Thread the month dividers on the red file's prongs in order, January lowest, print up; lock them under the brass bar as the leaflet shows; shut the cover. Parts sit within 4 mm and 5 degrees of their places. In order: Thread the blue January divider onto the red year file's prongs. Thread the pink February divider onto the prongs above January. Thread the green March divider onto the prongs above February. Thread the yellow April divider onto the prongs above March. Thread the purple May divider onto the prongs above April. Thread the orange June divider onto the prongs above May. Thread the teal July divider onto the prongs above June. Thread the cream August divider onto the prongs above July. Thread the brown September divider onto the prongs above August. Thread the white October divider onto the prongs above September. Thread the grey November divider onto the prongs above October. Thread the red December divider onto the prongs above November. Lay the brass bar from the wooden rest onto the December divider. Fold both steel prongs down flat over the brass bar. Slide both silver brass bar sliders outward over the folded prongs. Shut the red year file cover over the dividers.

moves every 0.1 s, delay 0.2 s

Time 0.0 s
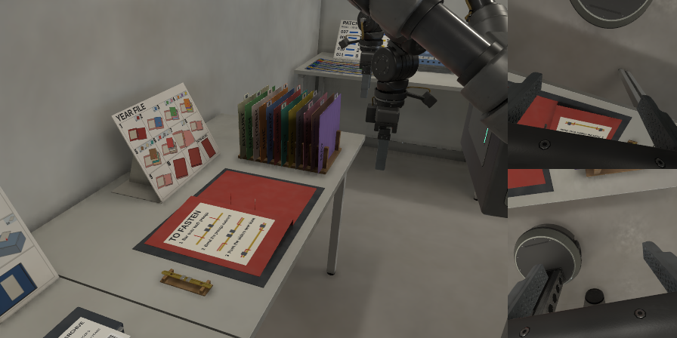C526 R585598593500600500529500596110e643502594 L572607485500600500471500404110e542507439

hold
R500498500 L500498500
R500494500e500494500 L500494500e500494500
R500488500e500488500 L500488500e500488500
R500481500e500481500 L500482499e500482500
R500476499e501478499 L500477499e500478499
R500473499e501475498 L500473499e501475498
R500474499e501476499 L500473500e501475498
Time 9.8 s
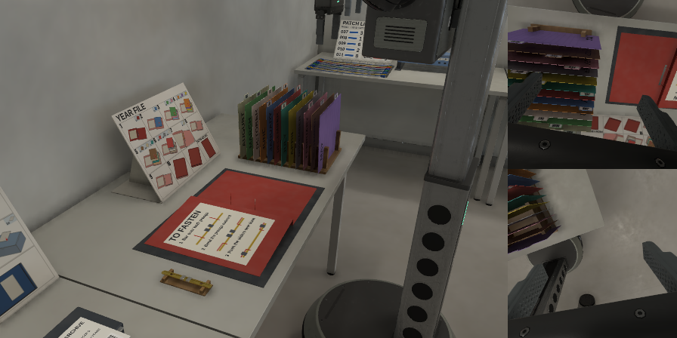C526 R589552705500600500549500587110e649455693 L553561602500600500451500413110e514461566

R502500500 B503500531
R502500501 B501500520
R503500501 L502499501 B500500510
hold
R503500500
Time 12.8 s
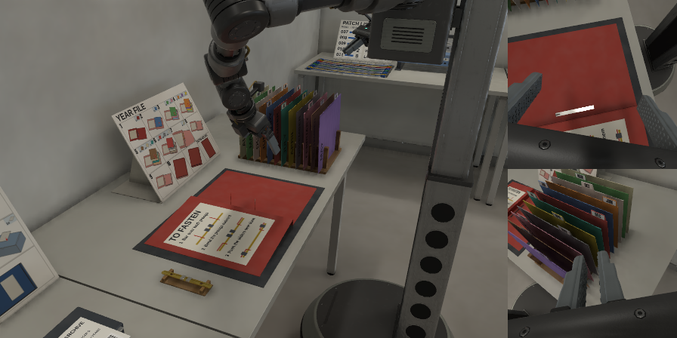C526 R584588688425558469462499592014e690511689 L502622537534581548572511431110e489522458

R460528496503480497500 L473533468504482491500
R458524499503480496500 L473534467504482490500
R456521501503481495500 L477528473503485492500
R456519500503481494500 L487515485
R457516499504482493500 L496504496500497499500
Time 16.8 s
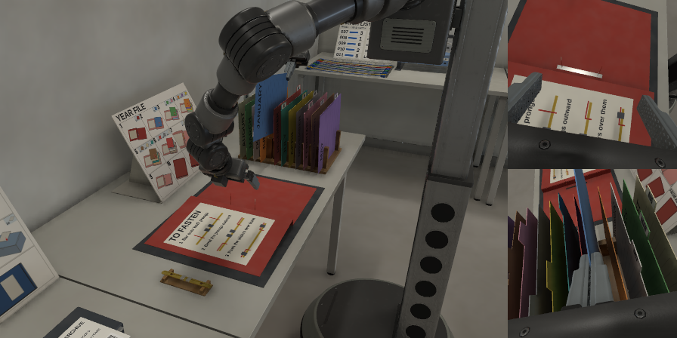C526 R526603657469561427409503542000e603523713 L487641518528571565592500461110e499537448

R473482449486511501500e487517494
R474488451486513499500e486522492
R476493452486514498500e485527490
R483498455486515496500e488529489
R490501455486515495500e490531488
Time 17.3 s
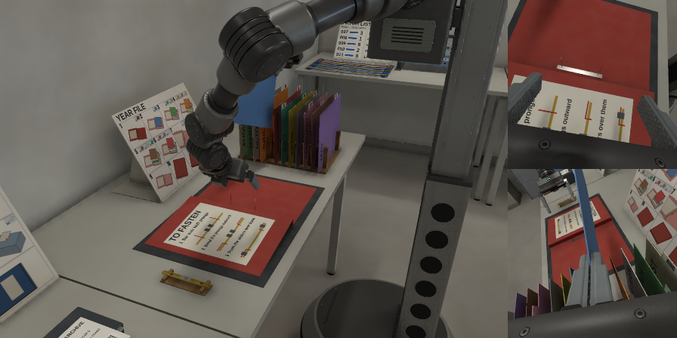C526 R514594632455543422418514555000e597531711 L487640518528571565592500461110e498537449

R498502457487515494500e494531488
R505504457487515493500e496532487
R512505459487514492500
R517507458487513491500
R519508460487513491500
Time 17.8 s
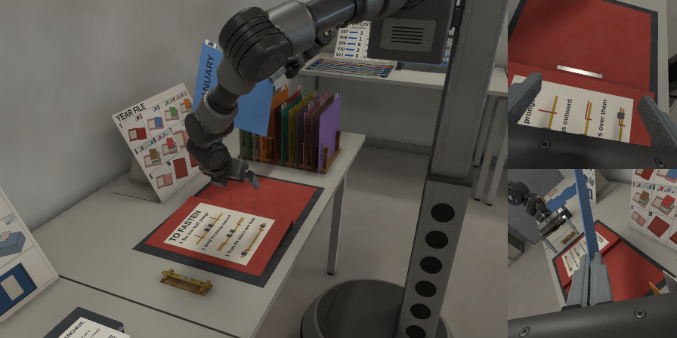C526 R511594611439532427436536569000e593545705 L487640518528571565592500461110e498537449

R520509460487513491500
R521510461487513492500
R520510462487513492500e508547469
R521511462487513492500e511549464
R521512462487513491500
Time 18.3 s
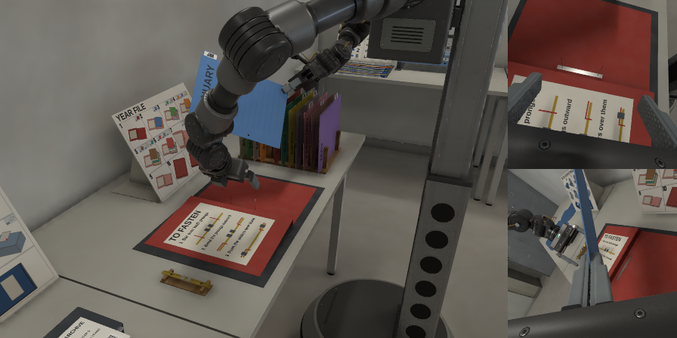C526 R521599591428528436460559570000e595565695 L487641518528571565592500461110e498537449

R521514463487513491500
R520516464487513492500
R518524468486513493500
R516532473485512493500
R512543480485511494500e525523461
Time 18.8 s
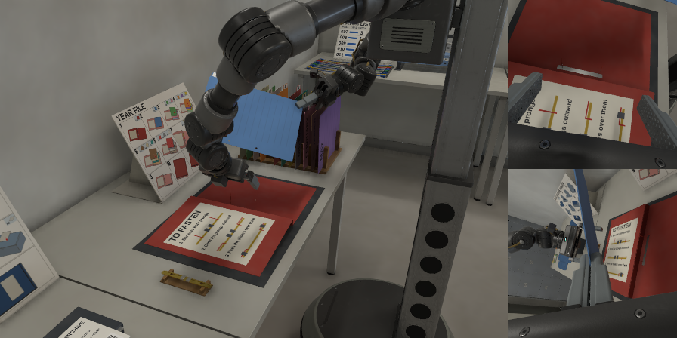C526 R530605575420527446484576562000e604589674 L487641518528571565592500461110e498537449

R509550486485510495500e520517467
R506555491486509495500e516513471
R505557494486509495500e515512471
R503557497487508496500e512511470
R503555498488507497500e511510469
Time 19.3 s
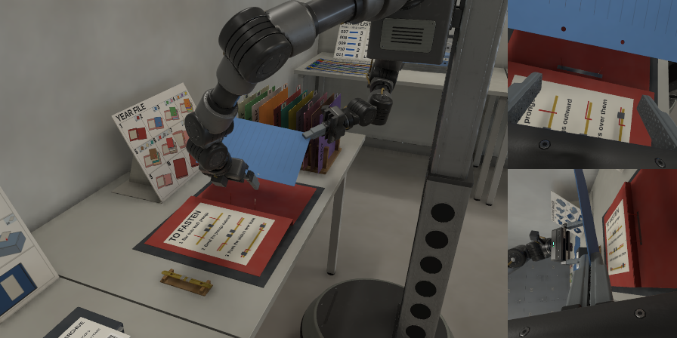C526 R536629566413523456504591540000e616601655 L487640518528571565592500461110e498537449

R502537499492505498500e507506478
R502516500
hold
R500500501
hold
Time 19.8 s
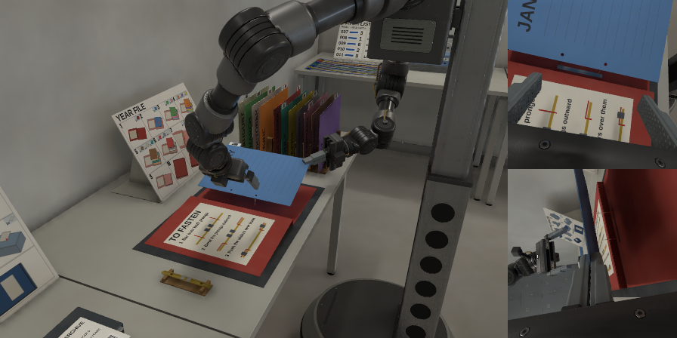C526 R537647565410521461511596526000e620605643 L487640518528571565592500461110e498537449

R499501500500500500500
R498504500
R498507501
R499509501
R500510501
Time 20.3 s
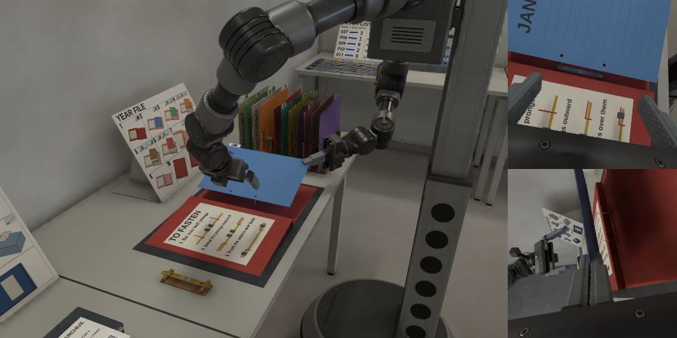C526 R537648565410521461511596526000e620605643 L487641518528571565592500461110e498537449

R500512500
R500514500
R500516500
R500517500
R500517500
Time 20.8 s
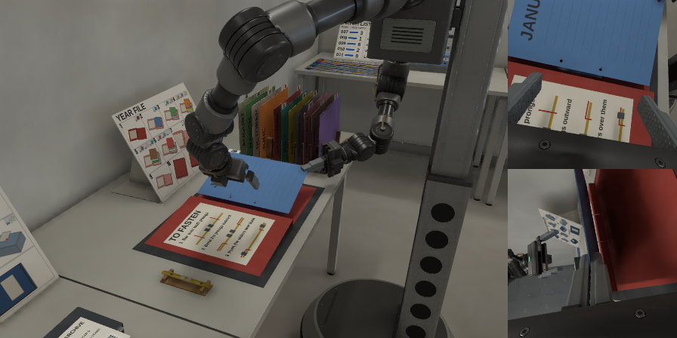C526 R536654565410521461511596526000e620606640 L487640518528571565592500461110e498537449

R500515501
hold
R500502500
hold
hold
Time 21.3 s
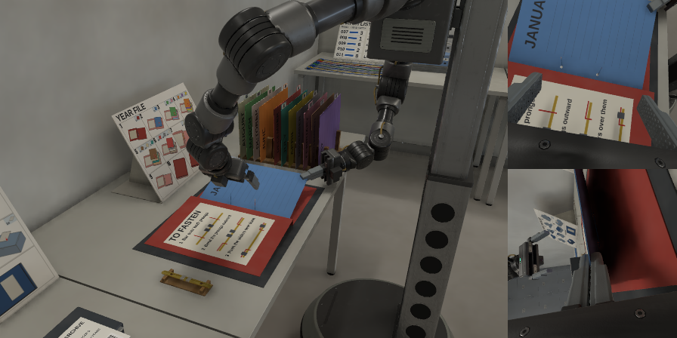C526 R536661565410521461511596526000e620607635 L487640518528571565592500461110e498537449

R500500500500500500532
hold
hold
hold
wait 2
R500502500503500499500
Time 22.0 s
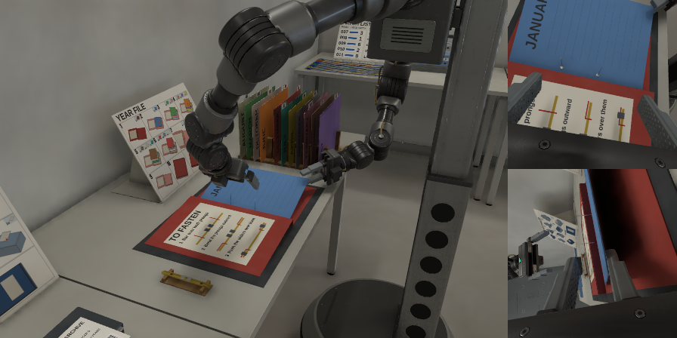C526 R536661565410521461511596526032e620607635 L487641518528571565592500461110e498537449

R500506499509500496500e494499502
R500510499515500493500
R500512501517500492500
R501512504517500492500
R502510506517500493500
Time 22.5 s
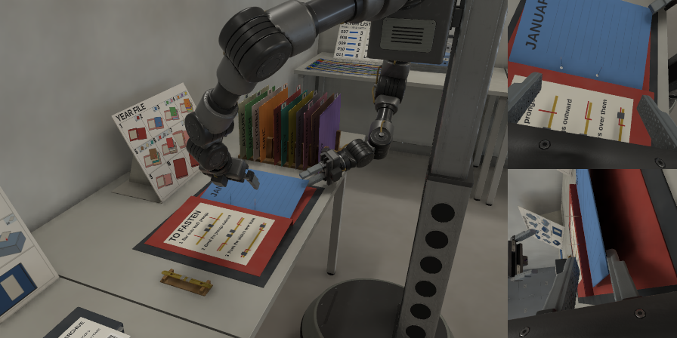C526 R536663565412531464517591539032e618606636 L487640518528571565592500461110e498537449

R504508507517500493500
R504505508515500493500
R503504508515500493500e496500501
R502502507514501494500e494500498
R503502505515500493500
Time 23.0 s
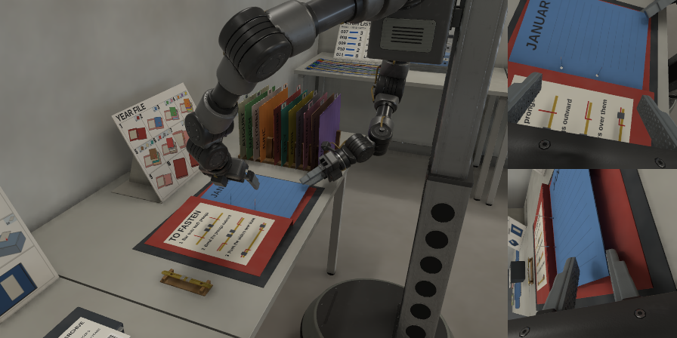C526 R537668567416549475525575561032e618606636 L487640518528571565592500461110e498537449

R503502505515500493500
R502502504513500494500
hold
R501500501503501499500
R500500501
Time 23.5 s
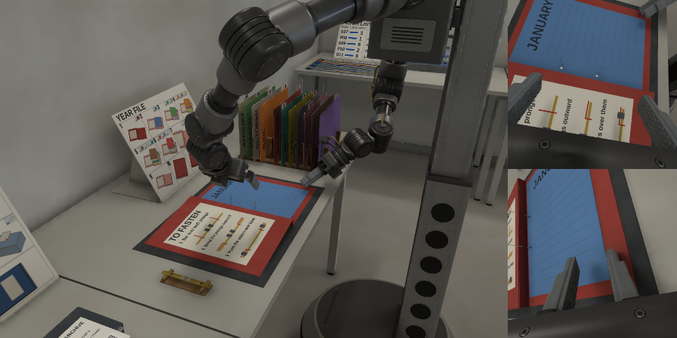C526 R539669570423563489533554578032e615606634 L487640518528571565592500461110e498537449

R500500500500500500500
hold
hold
R506479499500493503482
R512458499500486507500e502494537
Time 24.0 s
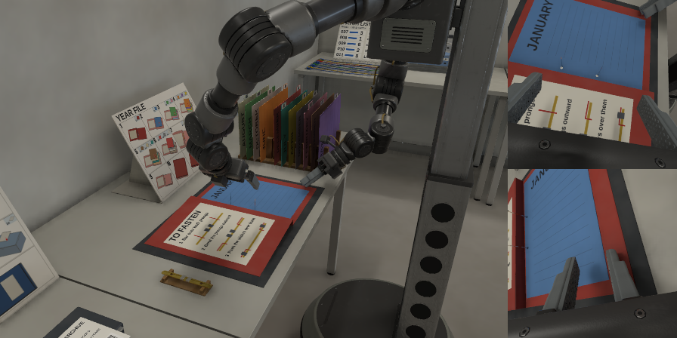C526 R539669571423563490533553578032e615606633 L487640518528571565592500461110e498537449

R516446500499482509500e502490548
R517445500499482509500e500488546
R517443501499482509500e500486545
R517443502500481509500e499483545
R516445505500481508500e497479547
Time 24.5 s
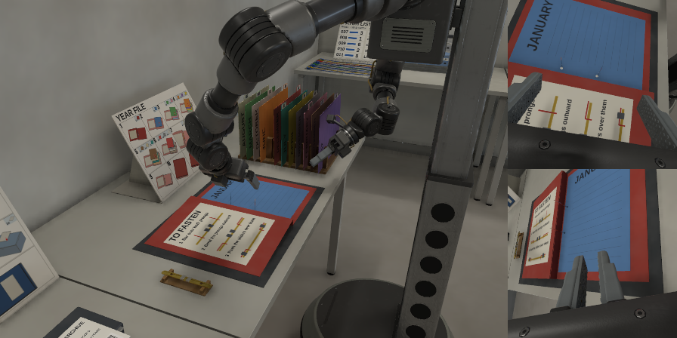C526 R544650570421555473511556582014e616603649 L487640518528571565592500461110e498537449

R515447510501481508500e494475549
R513451516502481508500e490469552
R511456521503481508500e487463555
R509462526504481508500e486454557
R507467532505481507500
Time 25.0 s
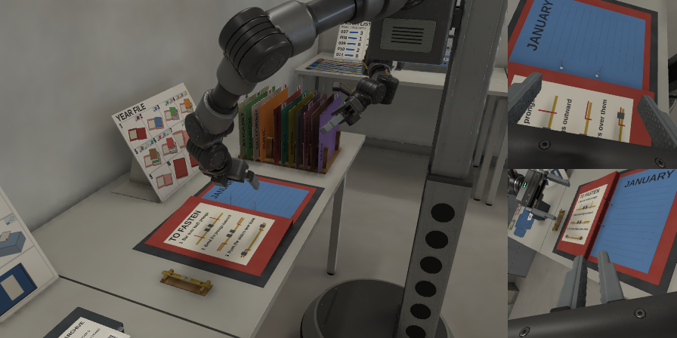C526 R552622575428545447474553581014e614593672 L487640518528571565592500461110e498538449

R506474538507481507500
R506480544508482506500
R507487549509482505500
R507492554510483504500e511429541
R508498557511484503500e518435532
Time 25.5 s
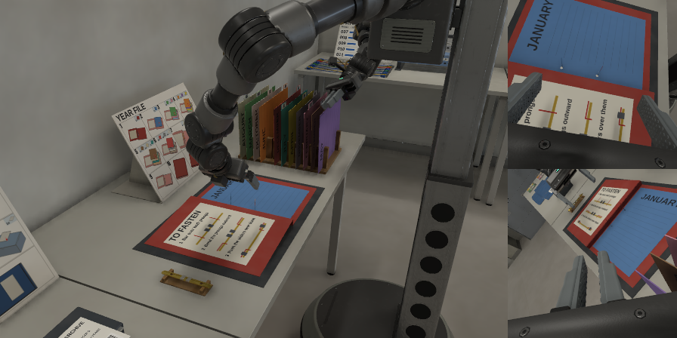C526 R555608593441544432445540573014e609566698 L487641518528571565592500461110e498537449

R508501558512485502500e522443523
R509504558512486502500e526453516
R509505559512487502500e526460511
R510505560511488501500e527465508
R511503559510488500500
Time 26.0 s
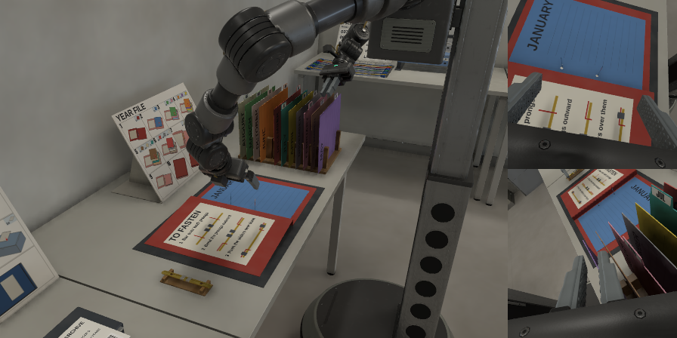C526 R559608620456554428425523563014e618537713 L487641518528571565592500461110e498537449

R511503559510489500500
R511503559510489500500
R512502559510490500500
R513502559510490501500
R514502559510490501500
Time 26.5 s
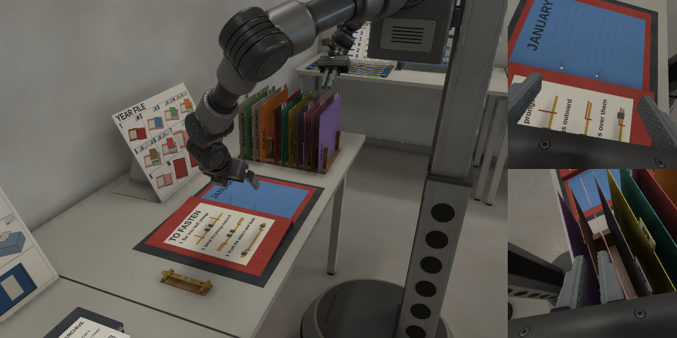C526 R564609649469565431414512550014e630523715 L487640518528571565592500461110e498537449

R513502556509491500500
R509501537506494499500
hold
hold
hold
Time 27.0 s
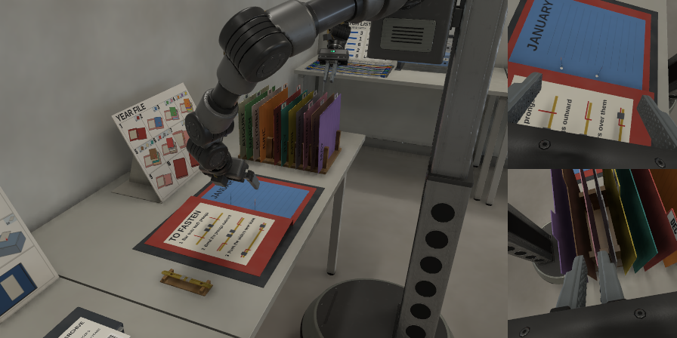C526 R569610672476574436408505540014e636519715 L487640518528571565592500461110e498537449

R500500500
R499510497e492500501
R497527491501500500500e484509501
R495538487e478518501
R495537486
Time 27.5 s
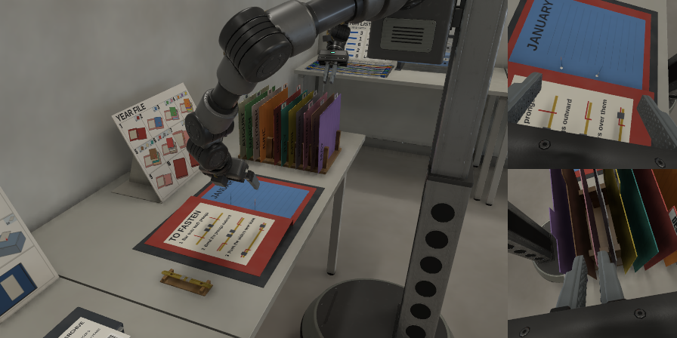C526 R569612672477574437408505539014e635519715 L487640518528571565592500461110e498537449

R496526490
R499513495500501501500
hold
hold
hold
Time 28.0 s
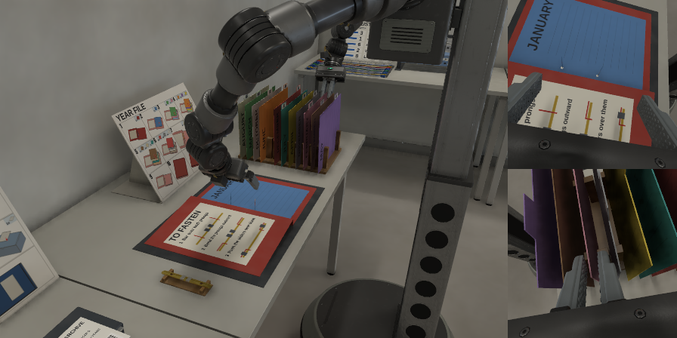C526 R567625667477574437408505539014e626526715 L487641518528571565592500461110e499537448

hold
hold
R499499500
R499499500
hold
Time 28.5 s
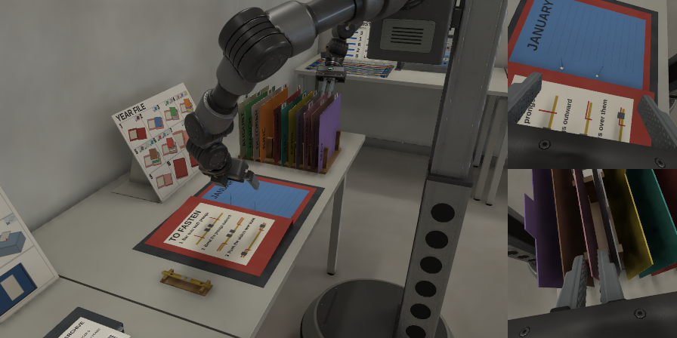C526 R567625667476574437408504540014e627526715 L487641518528571565592500461110e498538448

hold
R500500500500500500486
hold
hold
R499500500
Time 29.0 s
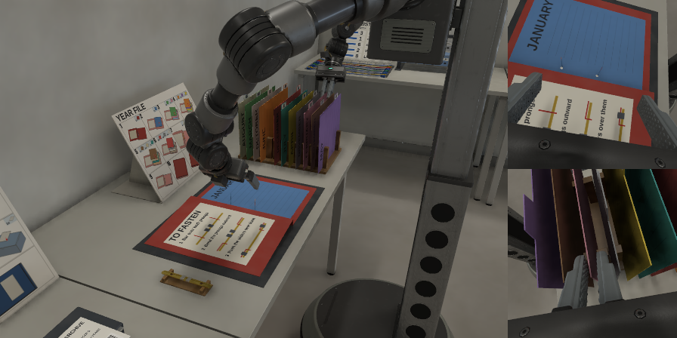C526 R567625667476574437408504540005e626526715 L487641518528571565592500461110e498538448

R499497498
R496481490499500501500
R491463478497500503500
R485456465493500504500
R480460456489501505500
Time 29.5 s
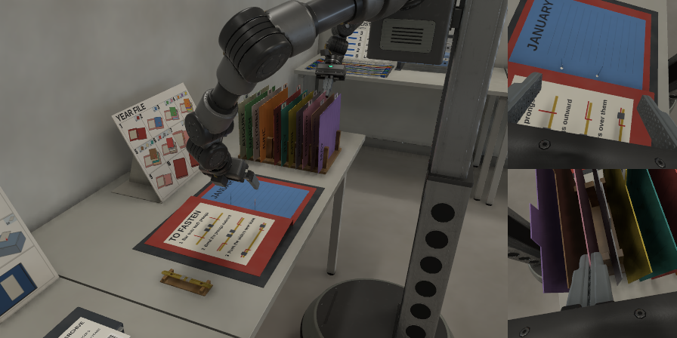C526 R566621664476574437408504539000e627525715 L487641518528571565592500461110e498538448

R476466452486502505500
R474469452485503504500e483505500
R472473452484505503500e479507500
R471476451484507502500
R471482450484510500500
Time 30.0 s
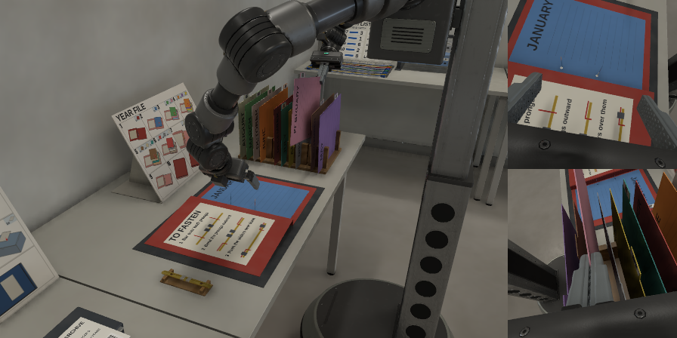C526 R555603642469558425409506541000e626524716 L487640518528571565592500461110e499537448

R471486452484512498500
R475492455485514495500
R479497459486515494500
R485500461486515493500e479531489
R489500460486515493500
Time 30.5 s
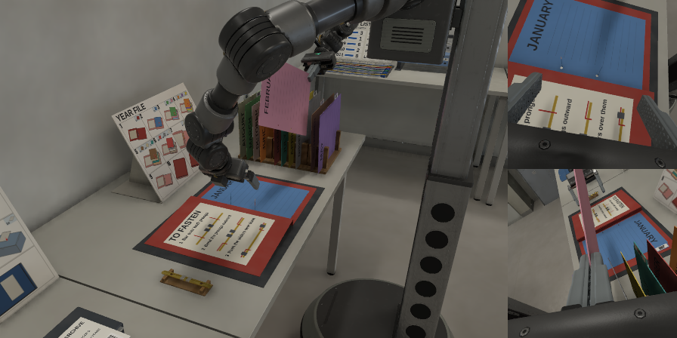C526 R542595619456540419419521555000e613534713 L487641518528571565592500461110e498537449

R493501461486514492500
R495502460486514492500
R497504461486514491500
R499505462486514491500
R499506462486514491500e492547469
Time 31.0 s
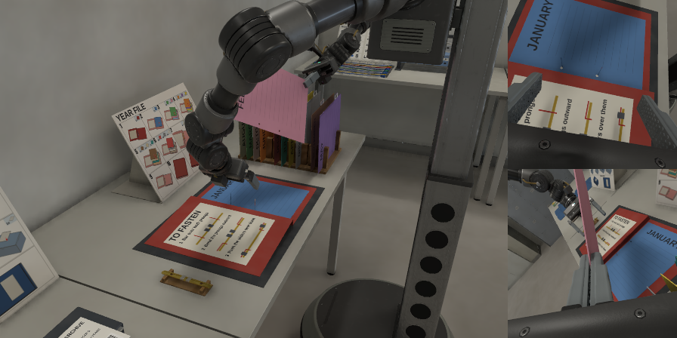C526 R538595601443529424436543564000e605551706 L487640518528571565592500461110e499537448

R499507463487513491500
R500509464487513491500
R500512465486513491500
R500516467486514491500
R499521470486514491500
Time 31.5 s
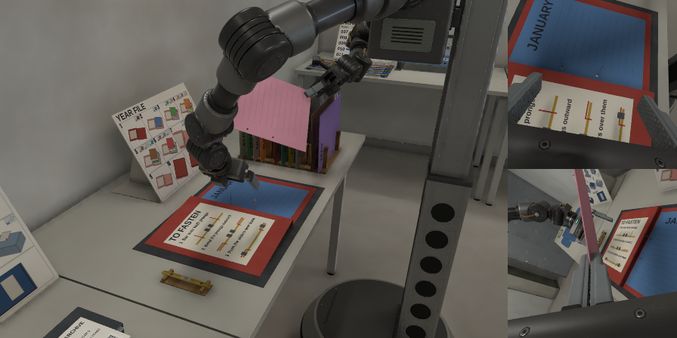C526 R537598583430523432461566564000e601574691 L487640518528571565592500461110e498537449

R500529474487513491500e513537454
R500537478486513492500e515531457
R500546484486513492500e517525461
R500553489486512492500e519521463
R501558493487511493500e518518465
